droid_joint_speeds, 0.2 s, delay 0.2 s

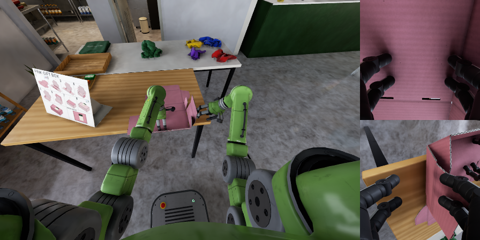R joints 17 -17 79 56 82 -133 -42, 536 -206 906, 29 45 -84, -1 88 47, 55, tips 18 -35 147, 18 35 147, -18 35 147, -18 -36 147. L joints -17 13 70 14 40 -119 57, 575 50 818, 1 0 -100, -100 -1 -1, 77, tips 18 46 147, 18 -47 147, -18 -46 146, -18 46 146. Torso joints 632. Base. Camera 102 -11 1470, 59 -7 -80, -12 -99 0

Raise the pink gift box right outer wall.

[-0.61, 0.02, 0.01, 0.09, -0.61, 0.02, 0.29, 0.56, 0.000, 0.000, 0.000, 0.000, 0.000, 0.000, 0.000, 0.000, 0.000, 0.000, 0.000, 0.000, 0.00, -0.01, 0.01, 0.00, 0.00, 0.00, 0.00, 0.38, 0.000, 0.000, 0.000, 0.000, 0.000, 0.000, 0.000, 0.000, 0.000, 0.000, -0.006, 0.002, 0.000, 0.000, 0.000, 0.00]
